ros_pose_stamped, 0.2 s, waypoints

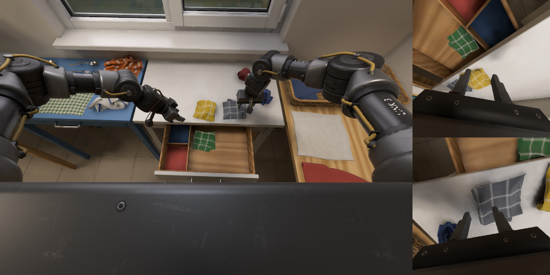R 618 -193 850, 19 0 -98, -2 100 0, 49. L 541 125 886, 26 -39 -88, 83 55 0, 46. Base. Head 0 64. Camera 112 0 1536, 43 0 -90, 0 -100 0
right_pose: {position: {x: 0.6176, y: -0.1935, z: 0.8502}, orientation: {x: -0.010, y: 0.996, z: 0.001, w: 0.094}}
right_gripper: {position: 0.0487}
left_pose: {position: {x: 0.5410, y: 0.1253, z: 0.8859}, orientation: {x: 0.459, y: 0.854, z: -0.116, w: 0.214}}
left_gripper: {position: 0.0463}
base: {forward: 0.0000, left: 0.0000, turn_left: 0.000}
head: {pan: 0.001, tilt: 1.121}

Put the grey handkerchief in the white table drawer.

right_pose: {position: {x: 0.6221, y: -0.1944, z: 0.8361}, orientation: {x: -0.010, y: 0.997, z: 0.002, w: 0.076}}
left_pose: {position: {x: 0.5401, y: 0.1260, z: 0.8852}, orientation: {x: 0.459, y: 0.854, z: -0.116, w: 0.214}}
base: {forward: -0.0002, left: 0.0000, turn_left: 0.000}
head: {pan: -0.005, tilt: 1.119}
